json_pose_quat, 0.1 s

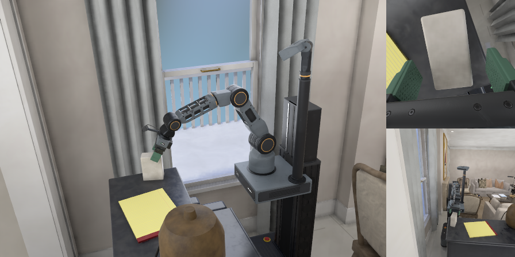R 630 19 134, 48 -12 -87, -23 -97 1, 94. Camera 787 1500 891, -21 -89 -40, -97 25 -5
{"arm": {"position": [0.630, 0.019, 0.134], "rotation": [0.035, 0.960, -0.112, 0.253], "gripper": 0.094}}

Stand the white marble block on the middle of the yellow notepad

{"arm": {"position": [0.641, 0.017, 0.113], "rotation": [0.035, 0.960, -0.112, 0.254]}}
